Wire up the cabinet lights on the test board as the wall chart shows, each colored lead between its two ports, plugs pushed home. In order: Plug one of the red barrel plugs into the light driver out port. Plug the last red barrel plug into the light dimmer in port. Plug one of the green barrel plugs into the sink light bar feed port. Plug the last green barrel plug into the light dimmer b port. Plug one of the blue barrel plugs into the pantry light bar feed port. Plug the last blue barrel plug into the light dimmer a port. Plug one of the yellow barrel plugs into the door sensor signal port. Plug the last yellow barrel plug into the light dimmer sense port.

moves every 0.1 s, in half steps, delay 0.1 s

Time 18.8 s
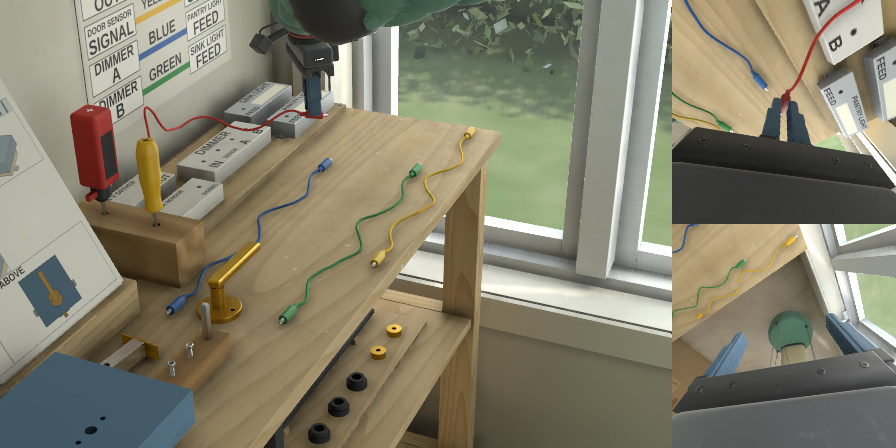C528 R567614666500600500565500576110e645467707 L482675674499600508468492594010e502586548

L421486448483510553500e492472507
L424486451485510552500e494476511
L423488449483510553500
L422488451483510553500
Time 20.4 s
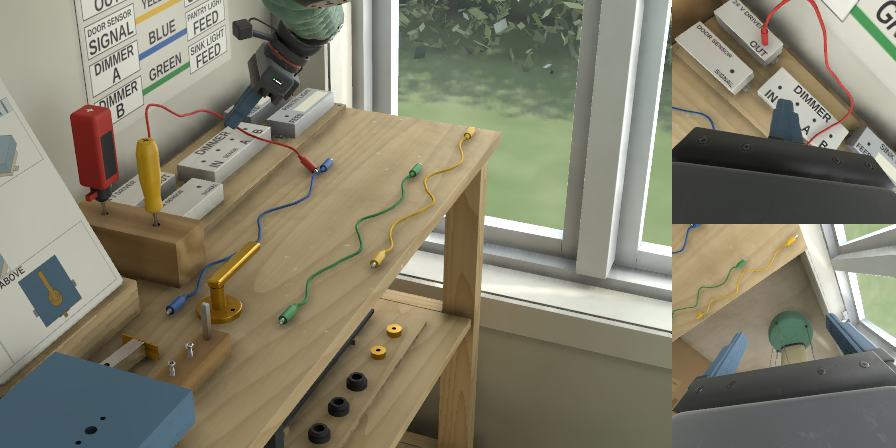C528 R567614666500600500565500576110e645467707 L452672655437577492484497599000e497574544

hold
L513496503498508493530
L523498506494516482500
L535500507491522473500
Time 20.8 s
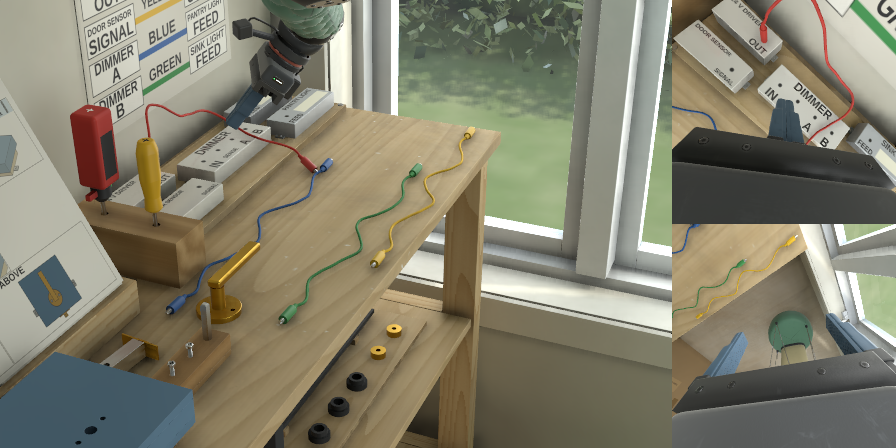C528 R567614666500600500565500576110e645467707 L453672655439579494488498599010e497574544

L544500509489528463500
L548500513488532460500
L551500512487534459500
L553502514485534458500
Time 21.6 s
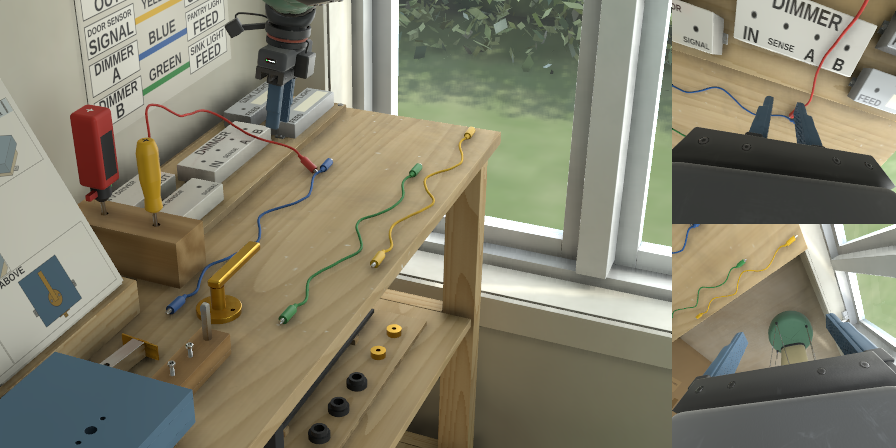C528 R567614666500600500565500576110e645467707 L472674660489599494536510593030e497574545

L550506511487534459500
L543516511487532462500
L532530508489528466500
L522538505493520474500
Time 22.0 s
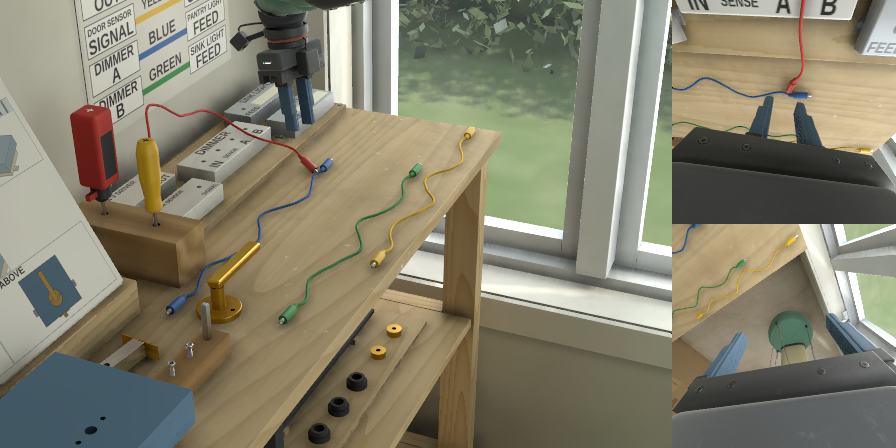C528 R567614666500600500565500576110e645467707 L481678663516597484559504581030e501578554

L513536500495512483500
L507522498496508492500
L502506497
hold
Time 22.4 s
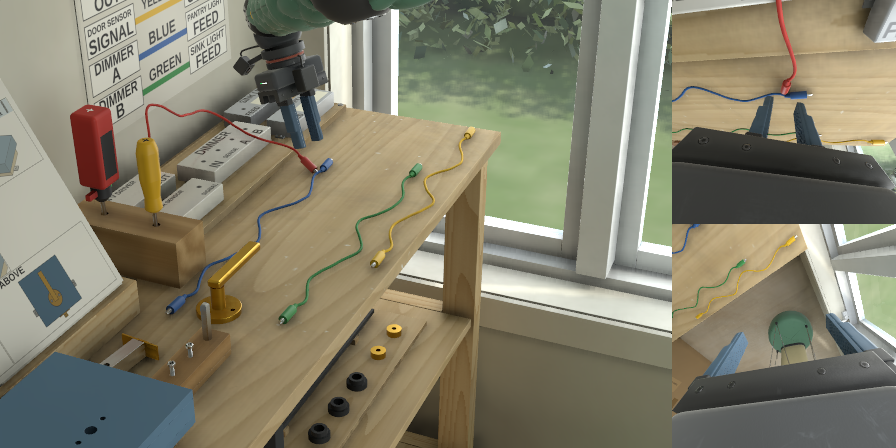C528 R567614666500600500565500576110e645467707 L483684663525594478566500575030e505584561

hold
hold
hold
L501508498503498505500
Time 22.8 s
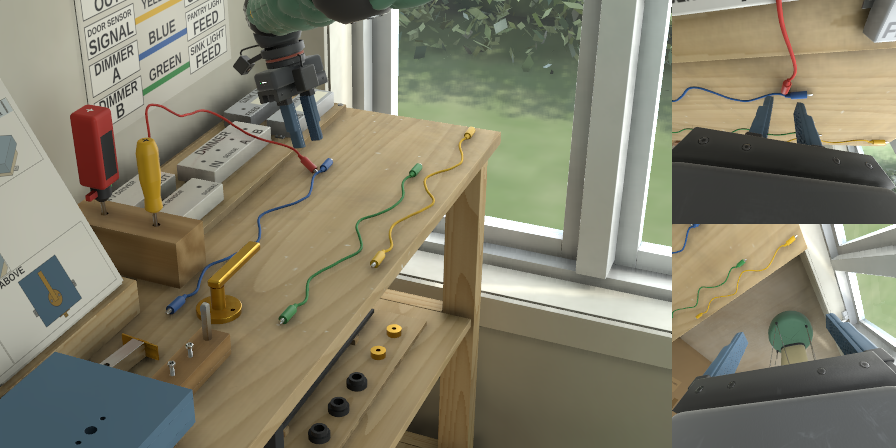C528 R567614666500600500565500576110e645467707 L483684663524595479566500575030e506584561

R503498500 L501520498508498509500
L502530497508498509500
L502528497505498507500e515518520
L502526497
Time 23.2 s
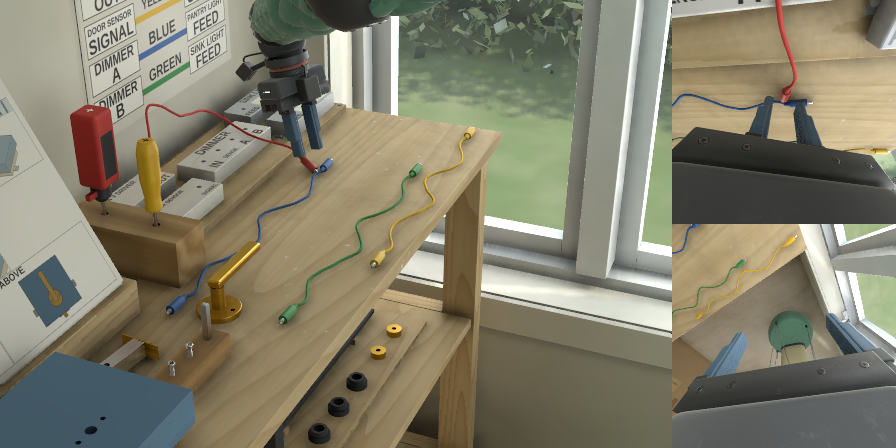C528 R567614666500600500565500576110e645467707 L483689663520597483565500576030e505586559

L501520498502500501500
L503514500502500501500
L503506500
L503500500
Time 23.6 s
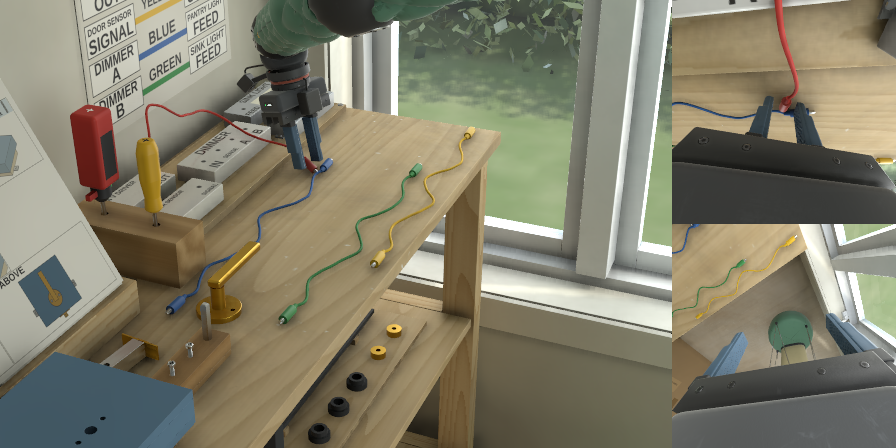C528 R567614666500600500565500576110e645467707 L482694663519597484565500576030e506588560

hold
hold
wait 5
L504494498500500500470
hold
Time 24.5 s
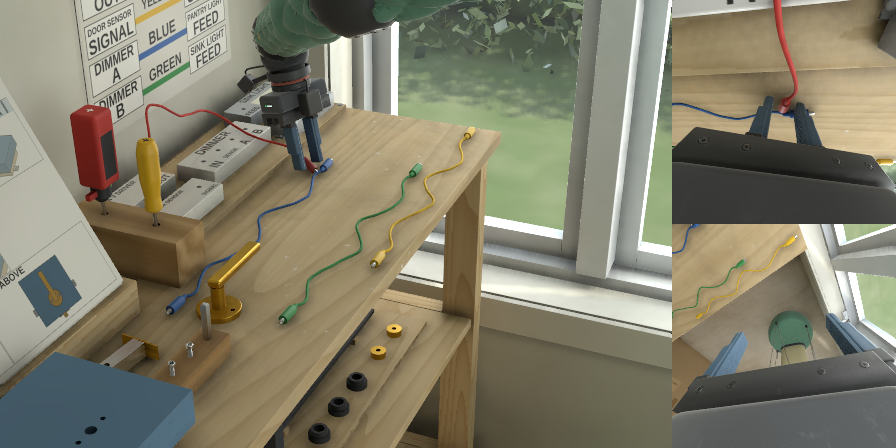C528 R567614666500600500565500576110e645467707 L483694663519597484565500576030e506588560

L501496498
hold
hold
hold
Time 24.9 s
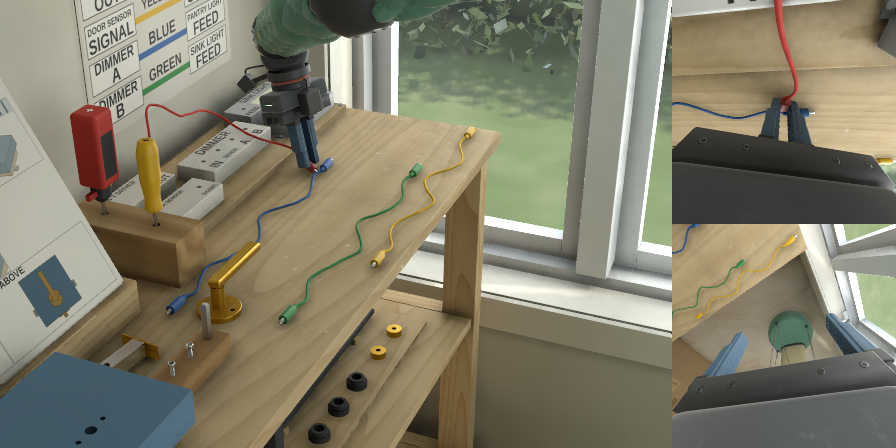C528 R567614666500600500565500576110e645467707 L483694663519597484565500576011e506588560

L503484500502500504500
L501460498505498507500
L494432495509496515500
L483412489516492525500e468450454
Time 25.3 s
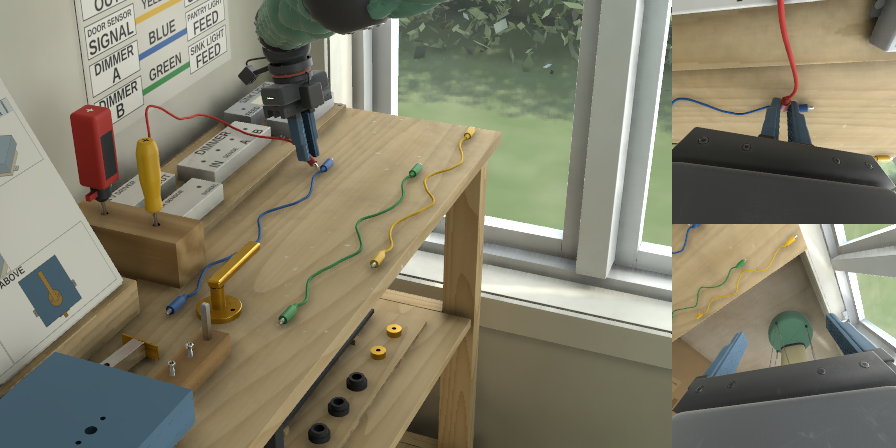C528 R567615667500600500565500576110e645467707 L482689663516598486564501577011e505586557

L470418484521490535500
L452442477525488540500
L441470474528488542500
L434480474528488545500
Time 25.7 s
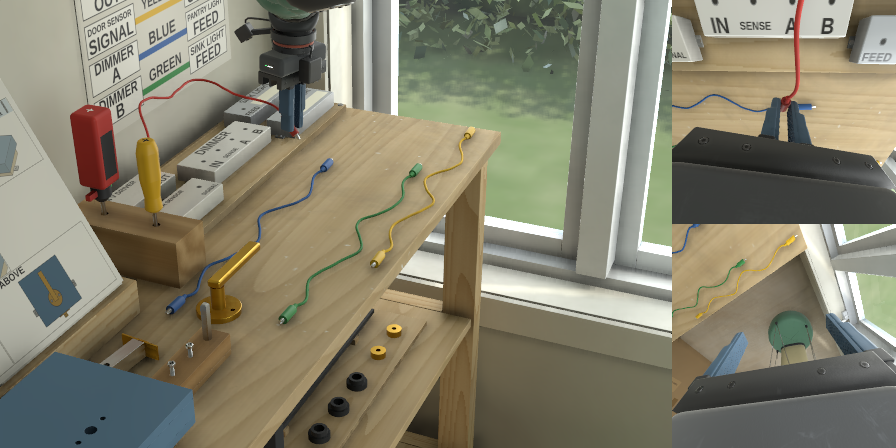C528 R567614666500600500565500576110e645467707 L475675659491600501557504582011e497575543

L434486474528488545500
L434488474530488546500
L435486472530488546500
L437486473528488545500
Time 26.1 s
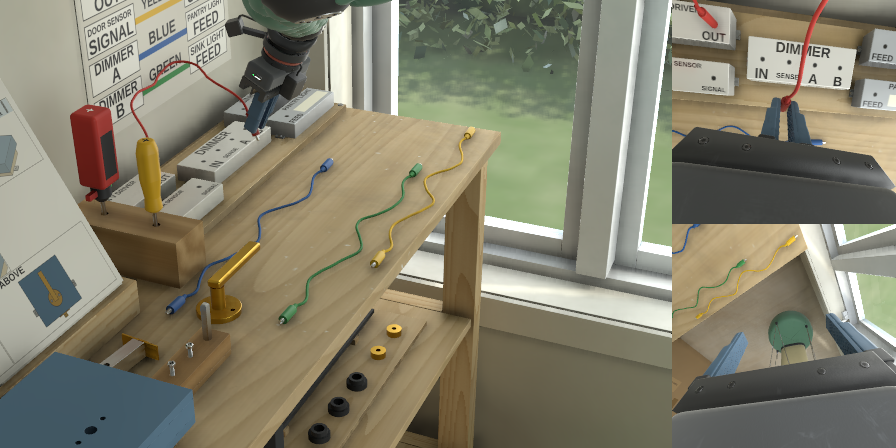C528 R567614666500600500565500576110e645467707 L460673654459589519549504587011e494573528

L435496479527488544500e508532481
L433516491525490540500e513544503
L440528501519492530500
L458532508511494519500
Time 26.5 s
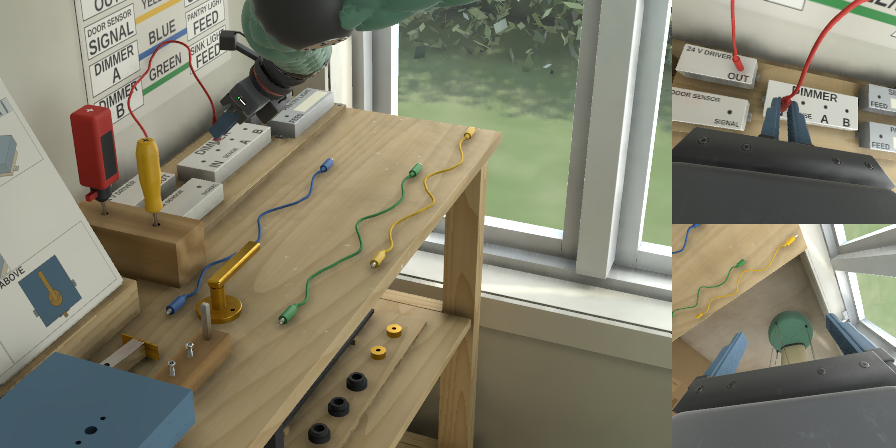C528 R567614666500600500565500576110e645467707 L446674650434570529541501591011e495578521

L475520509505496509500
L492508504
L500498500500500503500
hold
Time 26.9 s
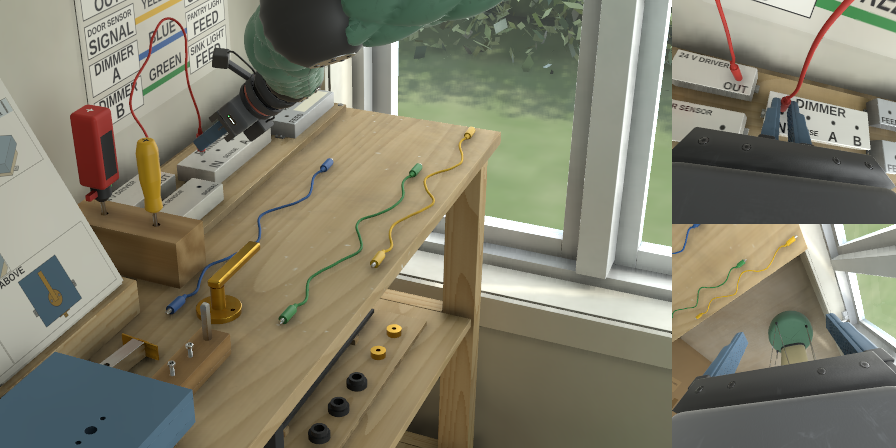C528 R567615666500600500565500576110e645467707 L441678652430564530539500592011e497583523

L503496500
hold
hold
hold
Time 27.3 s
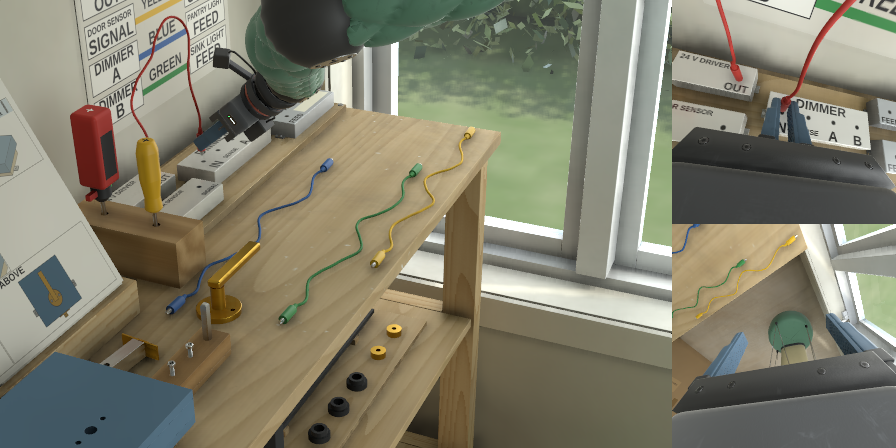C528 R567614666500600500565500576110e645467707 L441678651429564530539500592011e497583523

hold
hold
hold
hold
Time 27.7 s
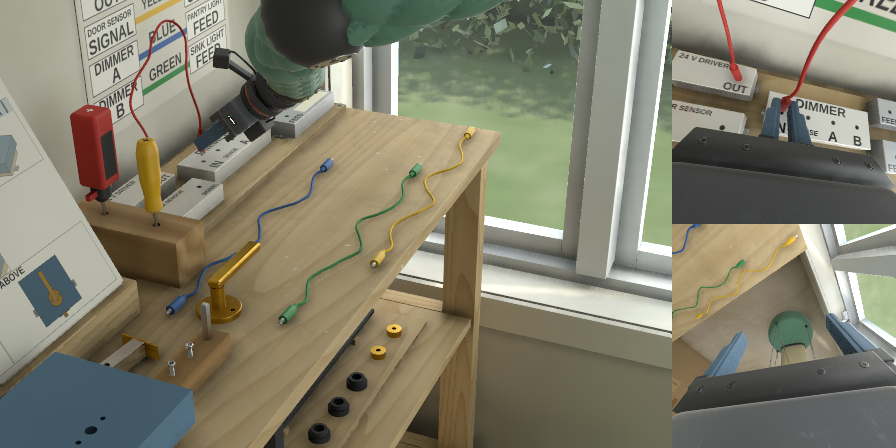C528 R567614666500600500565500576110e645467707 L441678652429564530539500592011e497583524

hold
hold
L503502502
L502508504
L503510502
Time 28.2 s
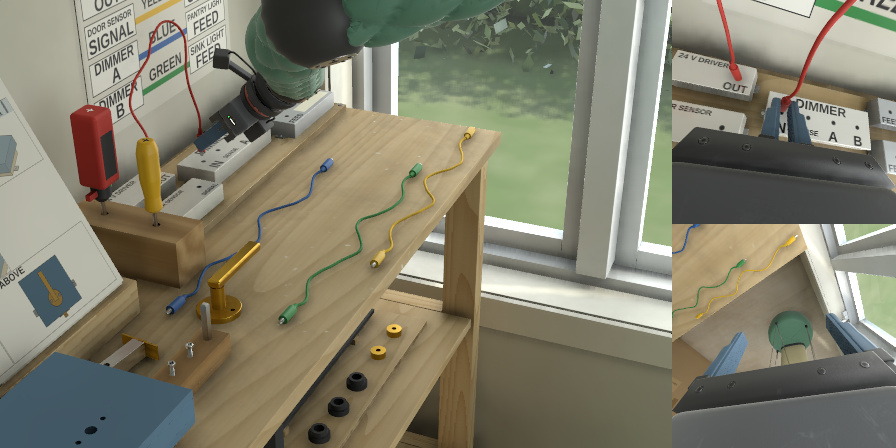C528 R567614666500600500565500576110e645467707 L441679652429564530539500592011e497583524

L503508500
L503510500
L503512500
hold
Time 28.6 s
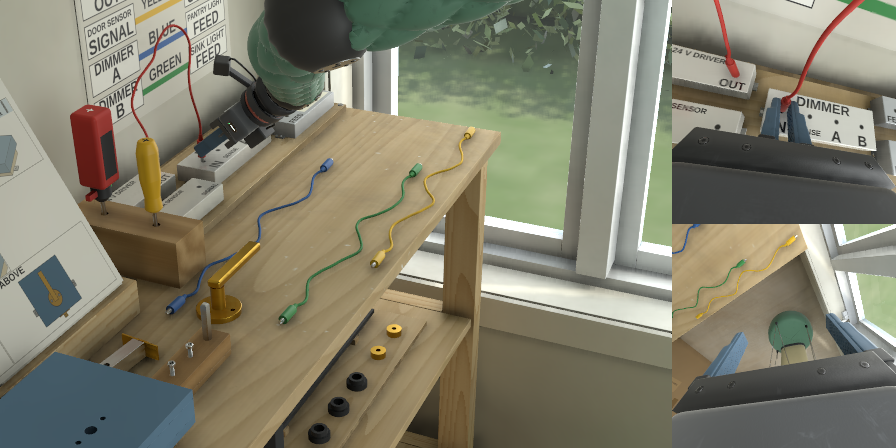C528 R567614666500600500565500576110e645467707 L441681652429564530539500592011e498585525

hold
hold
hold
hold
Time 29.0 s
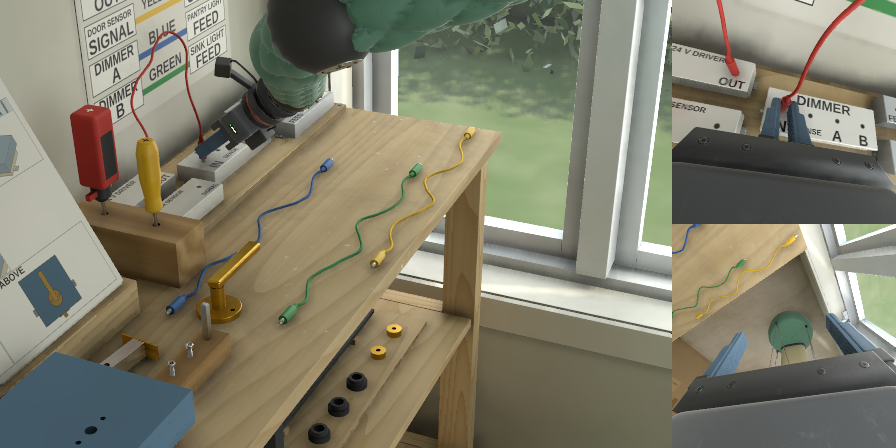C528 R567614666500600500565500576110e645467707 L441682652429564530539500592011e498586525

hold
hold
L501506498
L501510498
L501512498
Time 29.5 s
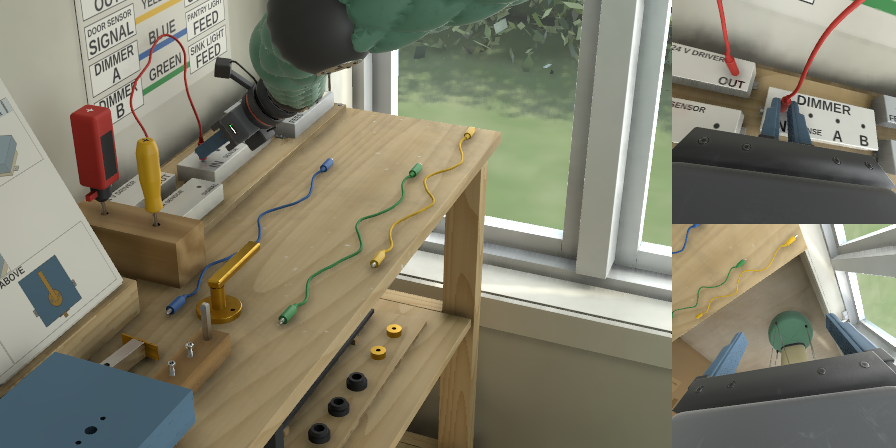C528 R567614666500600500565500576110e645467707 L441682652429564530539500592011e498586525

L501514498
hold
hold
hold
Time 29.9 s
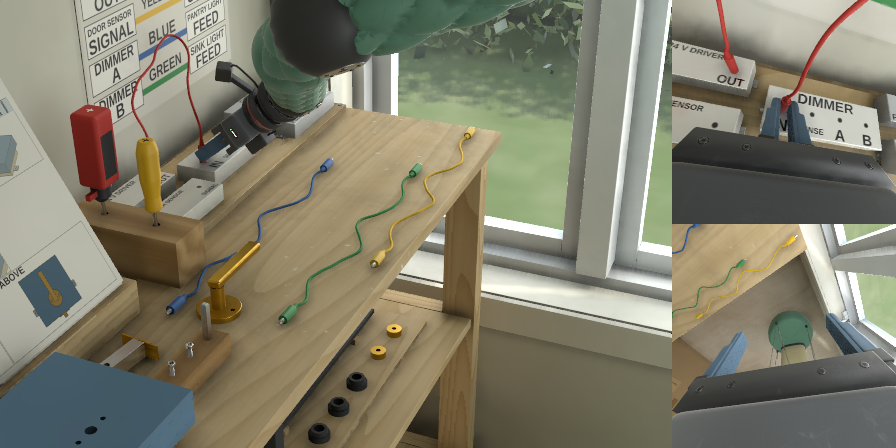C528 R567614666500600500565500576110e645468707 L441684652429563530539500592011e498587526

hold
L500498500
L500494500
L501492498
hold
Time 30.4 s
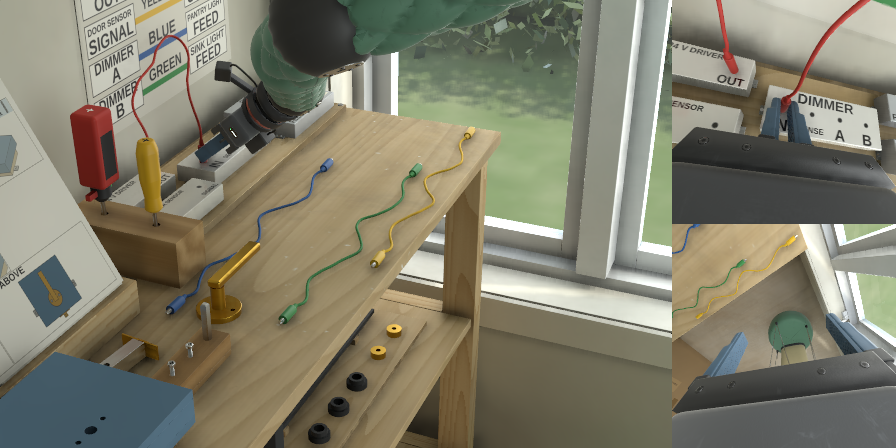C528 R567614666500600500565500576110e645468707 L441684652429564530539500592011e498586526

hold
hold
hold
hold
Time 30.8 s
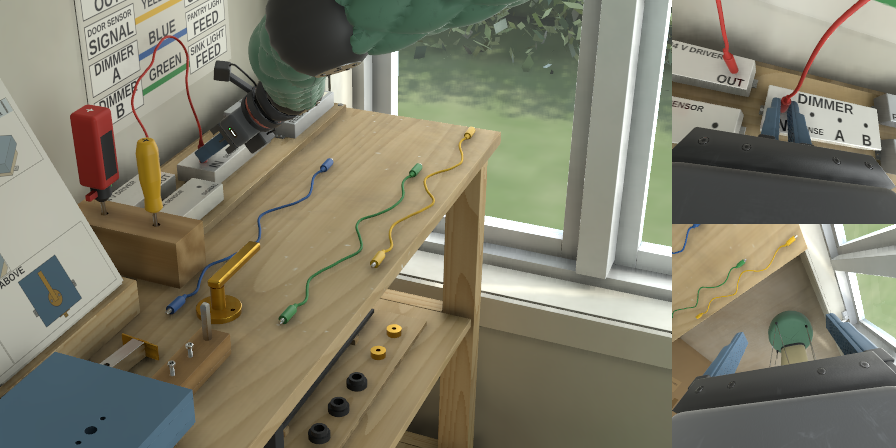C528 R567614666500600500565500576110e645467707 L441684652430564530539500592011e498586525

hold
L503494500500500500500
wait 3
L503496500499500502518
hold
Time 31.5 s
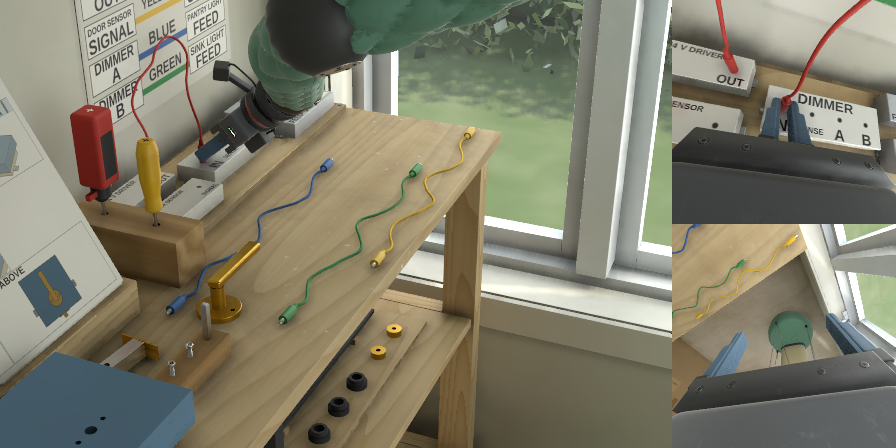C528 R567614666500600500565500576110e645467707 L441684652430565530539500592011e498586525

hold
hold
L511490496
L527472488501498498500
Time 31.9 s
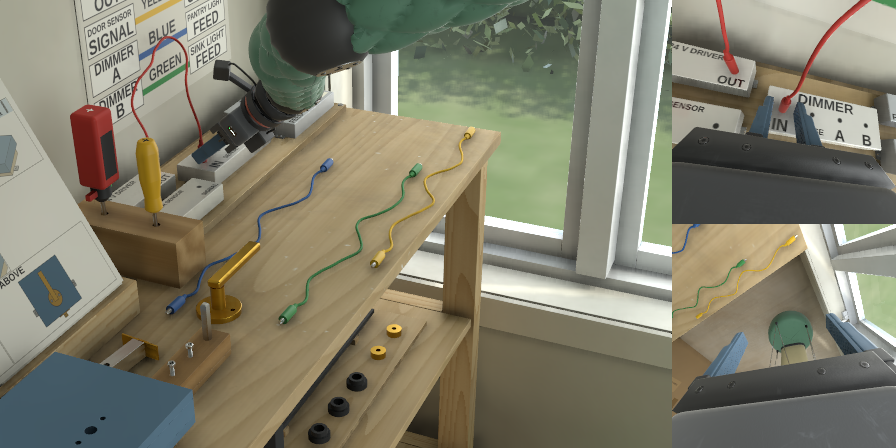C528 R567614666500600500565500576110e645467707 L441683652430565530539500592029e498586525

L549450480502496497500
L574432471503494492500
L592428468506488487500
L603440477509480476500
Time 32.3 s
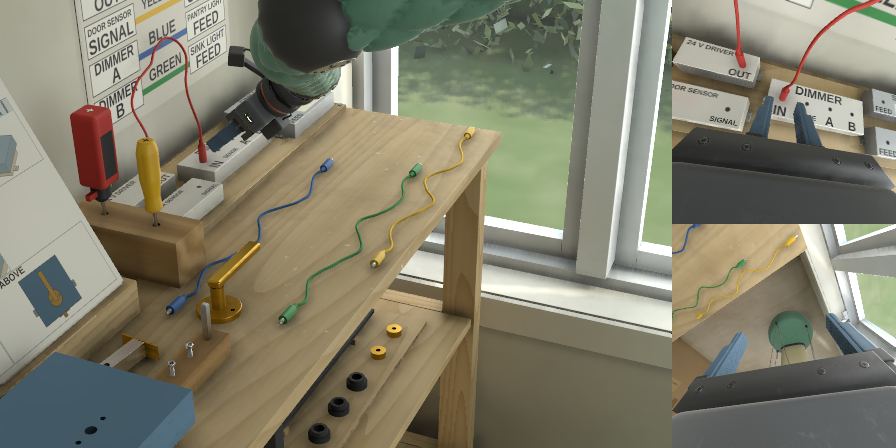C528 R567614666500600500565500576110e645467707 L450675648431566529537498593029e496582518

L605464493513472464500e500502503
L595490509515466458500
L586508520518462455500
L582516522517462452500
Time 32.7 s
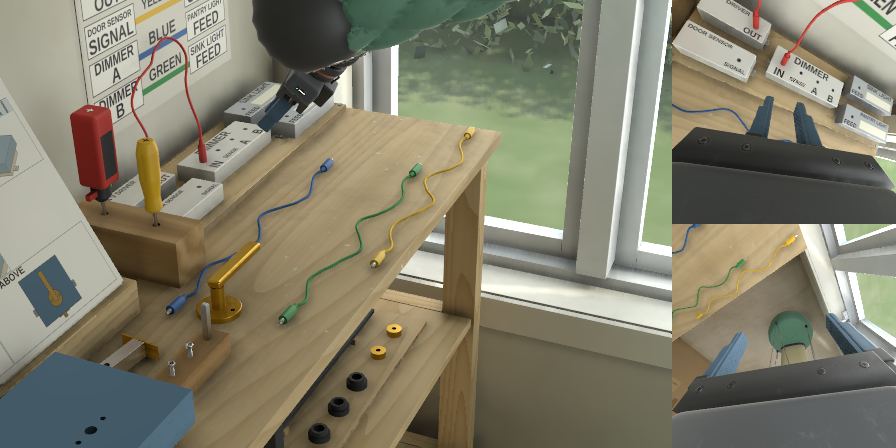C528 R567614666500600500565500576110e645467707 L470667646441577524518483597029e496581514

L579512519516464454500
L585510519517464452500
L583510517518462455500
L583512517519462454500
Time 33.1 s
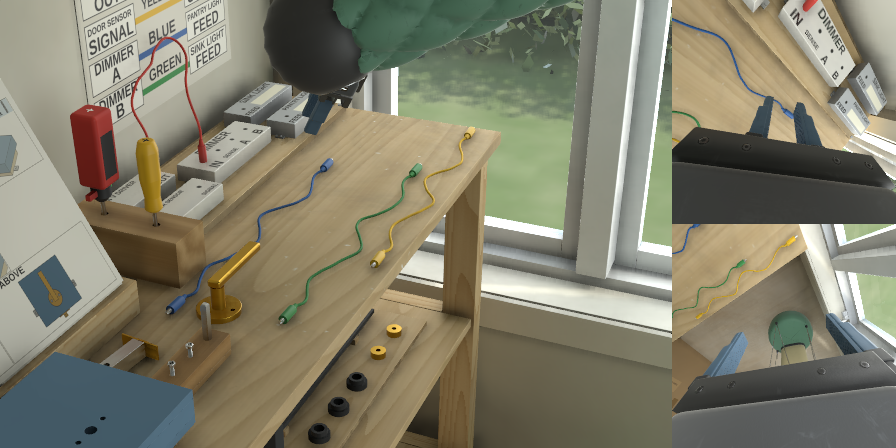C528 R567614666500600500565500576110e645467707 L486670650463590522484471594029e498588516

L581512520518464455500
L581512520519464454500e519542508
L581512520518464455500
L582512519519462454500
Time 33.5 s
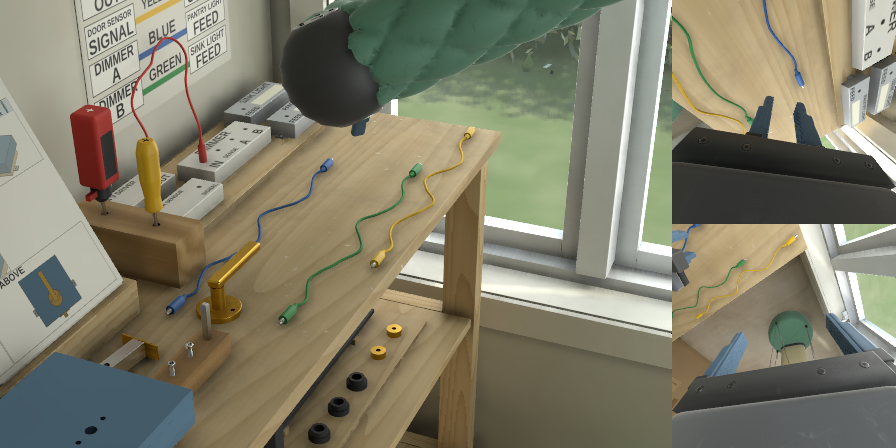C528 R567614666500600500565500576110e645467707 L502673654487595528450470581029e502597515

L579512519519464454500
L575514518518464455500
L567522515516466457500
L554534512517468460500
